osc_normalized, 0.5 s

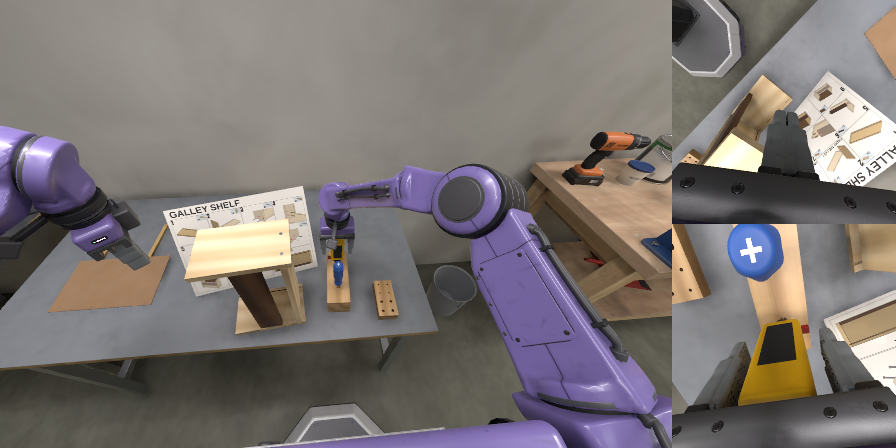R 574 -43 157, -1 0 -100, 4 100 0, 70. L 409 347 384, 1 0 -100, 80 60 0, 0. Base. Camera 130 -6 762, 67 -5 -74, -8 -100 0

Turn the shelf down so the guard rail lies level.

[-0.002, 0.000, 0.523, 0.000, 0.000, 0.000, -0.49, 0.000, 0.000, 0.000, 0.000, 0.000, 0.000, 0.89, 0.000, 0.000, 0.000]
